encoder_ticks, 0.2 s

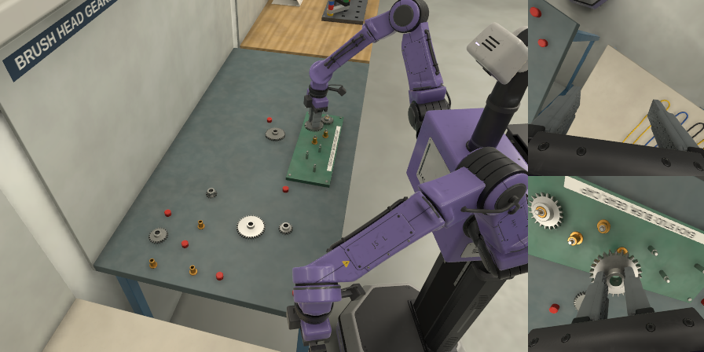R joints 170 31 -36 115 -13 -46 -24, 362 -507 112, 4 1 -100, -21 98 0, 25. L joints 155 2 -17 92 27 -75 6, 515 365 240, 0 0 -100, -7 100 0, 94. Torso joints 767. Base. Camera 618 713 1063, -4 -70 -71, -100 6 -1
3982,2396,1639,3358,1895,1528,1780,25,3810,2071,1852,3095,2357,1197,2115,94,767,0,0,2048

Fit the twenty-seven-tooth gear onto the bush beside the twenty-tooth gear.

3966,2414,1552,3298,1959,1526,1640,0,3809,2072,1851,3093,2357,1195,2115,94,766,0,0,2048
